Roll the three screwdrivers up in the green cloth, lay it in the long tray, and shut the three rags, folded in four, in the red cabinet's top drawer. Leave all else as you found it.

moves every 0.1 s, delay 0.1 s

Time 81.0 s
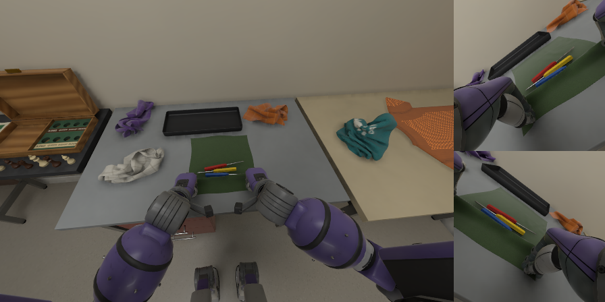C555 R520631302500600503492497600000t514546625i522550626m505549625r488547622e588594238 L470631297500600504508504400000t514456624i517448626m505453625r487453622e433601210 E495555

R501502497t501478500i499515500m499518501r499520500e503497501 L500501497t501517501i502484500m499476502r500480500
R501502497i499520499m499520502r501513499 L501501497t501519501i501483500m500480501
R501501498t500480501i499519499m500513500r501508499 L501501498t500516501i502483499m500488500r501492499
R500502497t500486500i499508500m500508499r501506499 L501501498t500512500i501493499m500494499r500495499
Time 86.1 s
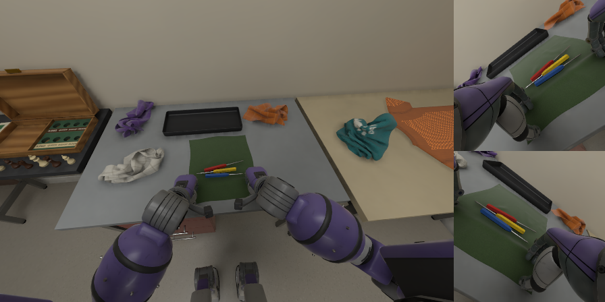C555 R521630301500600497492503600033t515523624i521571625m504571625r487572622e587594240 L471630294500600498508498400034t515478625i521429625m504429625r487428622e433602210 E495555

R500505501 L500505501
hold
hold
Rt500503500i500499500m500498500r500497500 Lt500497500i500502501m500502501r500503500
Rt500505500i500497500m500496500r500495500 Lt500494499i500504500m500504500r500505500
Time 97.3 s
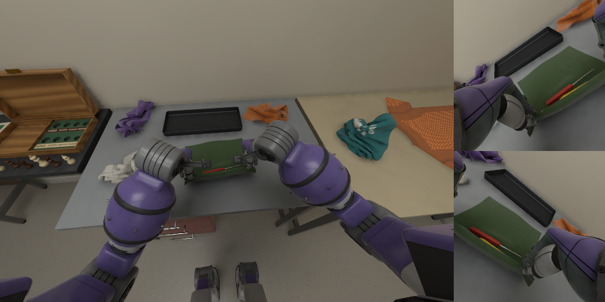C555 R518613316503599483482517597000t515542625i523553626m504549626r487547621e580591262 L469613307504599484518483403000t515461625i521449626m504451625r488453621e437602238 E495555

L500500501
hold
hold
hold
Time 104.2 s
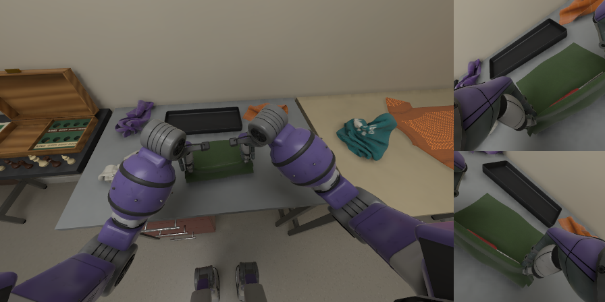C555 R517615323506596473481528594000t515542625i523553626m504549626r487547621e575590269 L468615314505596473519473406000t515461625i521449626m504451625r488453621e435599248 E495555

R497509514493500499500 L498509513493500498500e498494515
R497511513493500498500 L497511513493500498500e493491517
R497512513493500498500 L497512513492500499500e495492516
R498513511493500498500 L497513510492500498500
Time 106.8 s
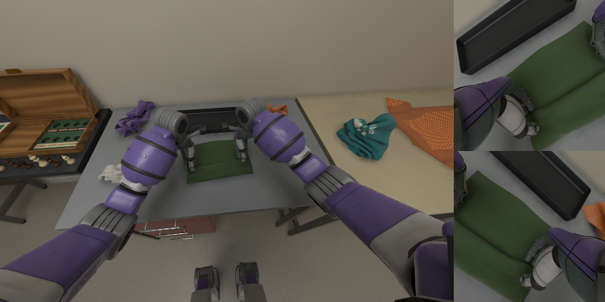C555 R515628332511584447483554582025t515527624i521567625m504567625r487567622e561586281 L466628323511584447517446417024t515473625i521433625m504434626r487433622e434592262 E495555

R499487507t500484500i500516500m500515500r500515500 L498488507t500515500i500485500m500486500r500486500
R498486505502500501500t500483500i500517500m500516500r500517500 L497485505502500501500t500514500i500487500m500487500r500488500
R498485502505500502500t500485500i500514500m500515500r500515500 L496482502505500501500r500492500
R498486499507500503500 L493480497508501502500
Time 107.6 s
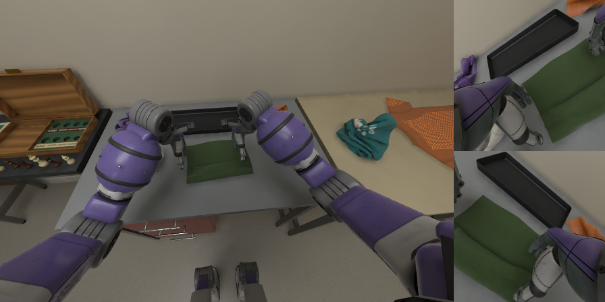C555 R511617332504593463481537591076t515501624i521592625m504592625r487593622e564587279 L458613321507594466516465408059t515491625i521416626m504416626r487415622e426592259 E495555

R479495480513501506500 L472488477515505502500
R477499480513501506500 L474495477514506501500
R473504478514501505500 L474499475513508501500
R471507478513500505500 L476500475512509501500
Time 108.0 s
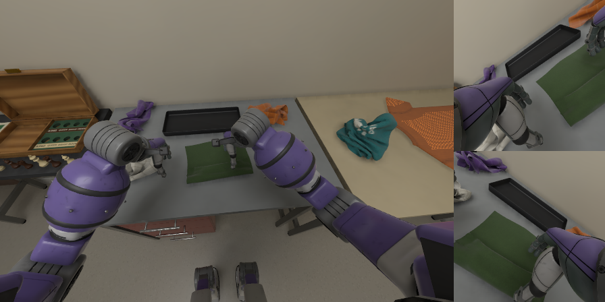C555 R501616325495598483480516597076t515501624i521592625m504592625r487593622e566592270 L447609312502599487510487401059t515491625i521416626m504416626r487415622e413593241 E495555

R474508481511500504500e497510481 L480501478510508501500
R481507486508500503500 L486500484507506501500
R490504493504500502500 L493500492
R496503497
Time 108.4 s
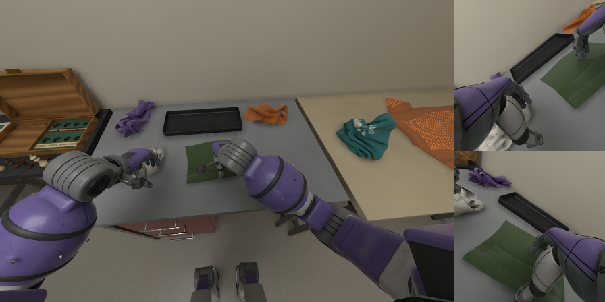C555 R491619318490600497480501598076t515501624i521592625m504592625r487593622e564597263 L439609305500600500499500400059t515491625i521416626m504416626r487415622e403588222 E495555

L500500500500500500500
R500500500500500500500
hold
R500501500t500503500i500496500m500497500r500498500
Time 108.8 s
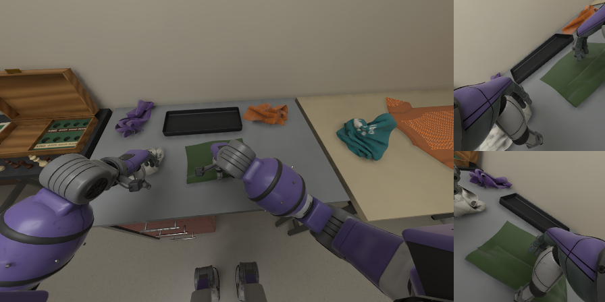C555 R491619318490599498480500598076t515501624i521592625m504592625r487593622e564597262 L439609304500600500499500400059t515491625i521416626m504416626r487415622e402587220 E495555

R501504500501500500500t500505500i500493500m500495500r500496500
R501508499t500505500m500495500r500495500
R501511497502500500500t500505500m500495500r500495500
R500513497502500501500t500507500i500495500m500498500
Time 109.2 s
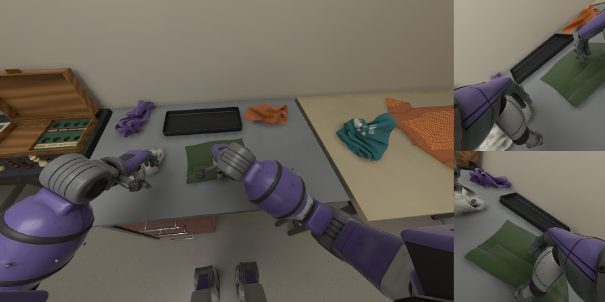C555 R491621318490599499480499598066t515506624i521586625m504587625r487588622e564597261 L439609304500600500499500400059t515491625i521416626m504416626r487415622e402587220 E495555

R500512498502500501500t500502500i500499500m500498500
R500511499503500501500
R500510499
R501509500501500500500
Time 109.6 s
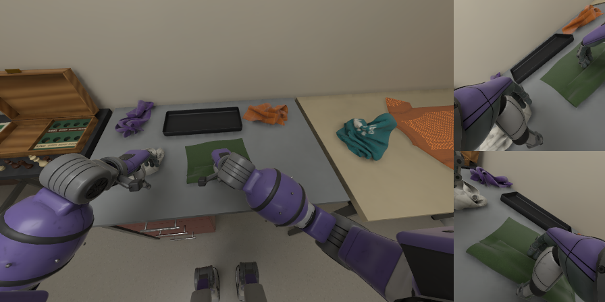C555 R491626317489599502480495598061t515509624i521584625m504585625r487586622e566599257 L439609304500600500499500400059t515491625i521416626m504416626r487415622e402587220 E495555

R500508500
R500507500
R500507499
R500506500
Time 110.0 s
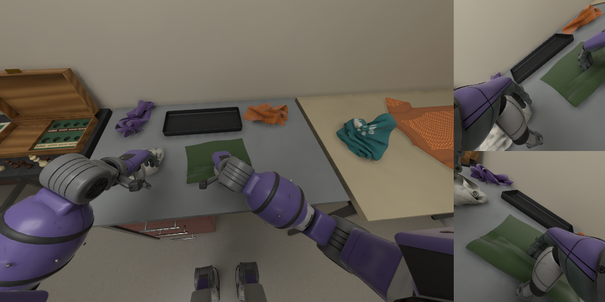C555 R491630317489599503480495598061t515509624i521584625m504585625r487586622e566599256 L439609304500600500499500400059t515491625i521416626m504416626r487415622e402587220 E495555

R500504500
R500502500
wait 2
R500502501t500505500i500494500m500495500r500495500
hold
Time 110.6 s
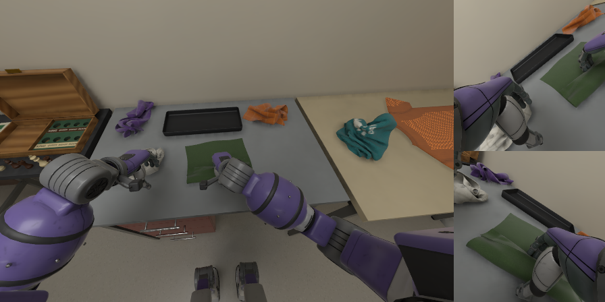C555 R491631317489599502480495598061t515509624i521584625m504585625r487586622e566599255 L439609304500600500499500400059t515491625i521416626m504416626r487415622e402587220 E495555

R500502502i500494500m500495500r500495500
Rt500505500i500495500m500495500r500495500
R499502502t500505500i500495500m500495500r500495500
R499502502t500506500i500496500m500495500r500495500
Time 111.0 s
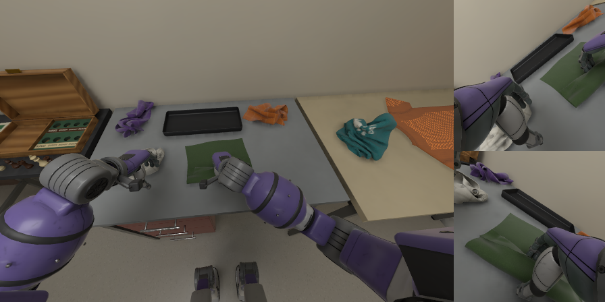C555 R491631317489599502480495598054t515510624i521577625m504579625r487580622e566599256 L439609304500600500499500400059t515491625i521416626m504416626r487415622e402587220 E495555

R500502502t501506500i500496500m500495500r500495500
R500502502i500496500m500495500r500495500
Rt501506500i500496500m500495500r500494500
R500502502i500496500m500494500r500494500
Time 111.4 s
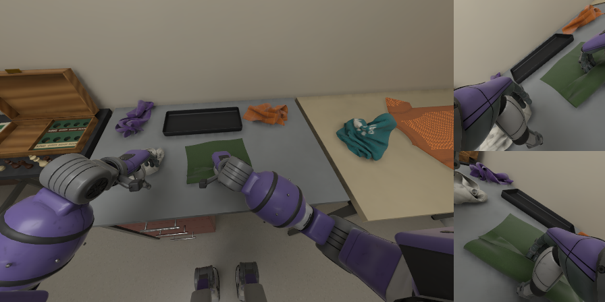C555 R491631318489599502480495598047t515511624i521573625m504573626r487573622e566599256 L439609304500600500499500400059t515491625i521416626m504416626r487415622e402587220 E495555

Rt500502500i500495500r500494500
Ri500495500m500494499r500494500
Ri500495500m500494499r500494500
Rt500502500i500494500m500494500r500494500
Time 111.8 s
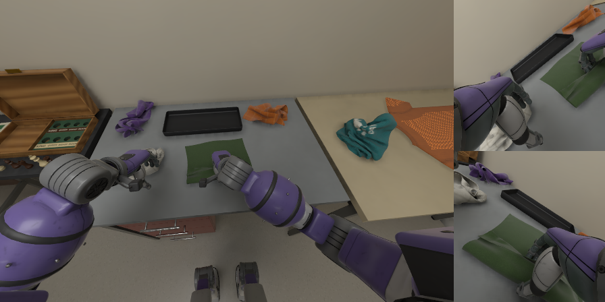C555 R490631319489599503480495598043t515511624i521569626m504568626r487566622e566599256 L439609304500600500499500400059t515491625i521416626m504416626r487415622e402587220 E495555

Ri500494500m500494500r500499499
Ri500493499m500493499
Rt500506500i500496499m500497499r500499499
Rt501513499i500494498m501496498r500499500
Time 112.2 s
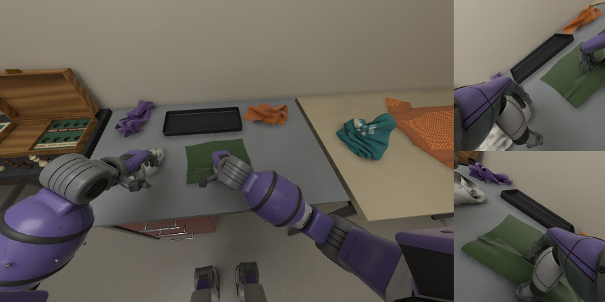C555 R490631319489599503480495598043t515508624i521566626m504565626r487563621e566599256 L439609304500600500499500400059t515491625i521416626m504416626r487415622e402587220 E495555

Rt501520498i499491497m501495497
Rt501524497i499488496m500493497r500498500
Ri499489497
Rm500493498
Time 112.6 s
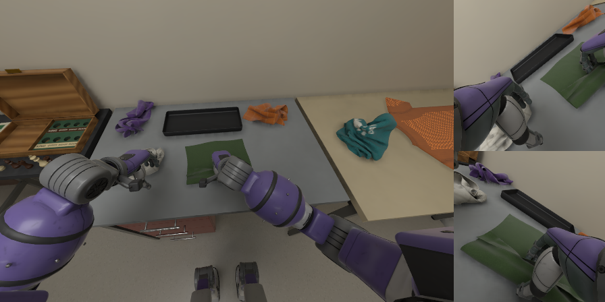C555 R490631318489599503480495598040t515509624i521564625m504564625r487562621e566599256 L439609304500600500499500400059t515491625i521416626m504416626r487415622e402587220 E495555

Ri500489497r501498499
Rt501523498r501497499
Rr500498499
Ri499488497
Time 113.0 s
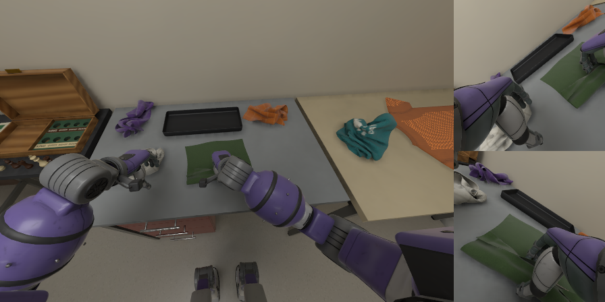C555 R490631318489599503480495598039t515510624i521564625m504564626r488561621e566599256 L439609304500600500499500400059t515491625i521416626m504416626r487415622e402587220 E495555

Rt501524497m501492498
hold
Ri500487496
hold
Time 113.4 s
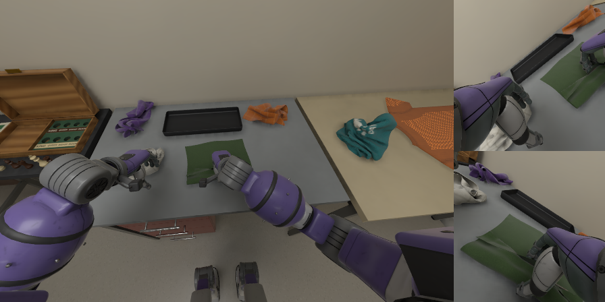C555 R490631319489599503480495598039t515510625i521564626m504564626r487561621e566599256 L439609304500600500499500400059t515491625i521416626m504416626r487415622e402587220 E495555

hold
hold
hold
hold
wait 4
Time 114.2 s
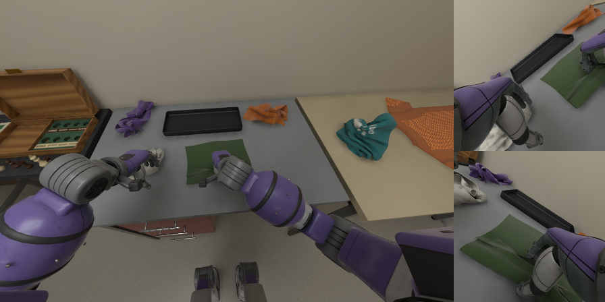C555 R490631319489599503480495598039t515510625i522564626m504564626r487561621e566599256 L439609304500600500499500400059t515491625i521416626m504416626r487415622e402587220 E495555

hold
hold
hold
hold
